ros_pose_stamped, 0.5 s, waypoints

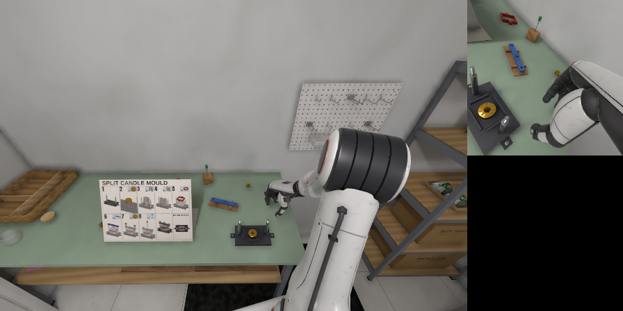R 523 -179 125, -4 14 -99, 97 24 0, 32, tips 21 29 177, 21 103 178, 9 61 103, -14 57 90, -30 56 83. Base. Head -13 37. Camera 8 136 856, 79 -19 -59, -23 -97 0
pose: {position: {x: 0.5228, y: -0.1789, z: 0.1254}, orientation: {x: -0.614, y: -0.786, z: -0.046, w: 0.059}}
gripper: {position: 0.0323}
thumb: {thumb_x: 0.0215, thumb_y: 0.0288, thumb_z: 0.1765}
index: {index_x: 0.0212, index_y: 0.1034, index_z: 0.1778}
middle: {middle_x: 0.0089, middle_y: 0.0613, middle_z: 0.1033}
ring: {ring_x: -0.0138, ring_y: 0.0571, ring_z: 0.0896}
little: {little_x: -0.0304, little_y: 0.0556, little_z: 0.0831}
base: {forward: 0.0000, left: 0.0000, turn_left: 0.000}
head: {pan: -0.234, tilt: 0.641}

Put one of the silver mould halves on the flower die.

pose: {position: {x: 0.6503, y: -0.2773, z: 0.1323}, orientation: {x: -0.745, y: -0.649, z: -0.113, w: 0.103}}
gripper: {position: 0.0322}
thumb: {thumb_x: 0.0214, thumb_y: 0.0286, thumb_z: 0.1765}
index: {index_x: 0.0212, index_y: 0.1026, index_z: 0.1777}
middle: {middle_x: 0.0087, middle_y: 0.0620, middle_z: 0.1049}
ring: {ring_x: -0.0137, ring_y: 0.0572, ring_z: 0.0935}
little: {little_x: -0.0300, little_y: 0.0556, little_z: 0.0841}
base: {forward: -0.0001, left: 0.0000, turn_left: 0.000}
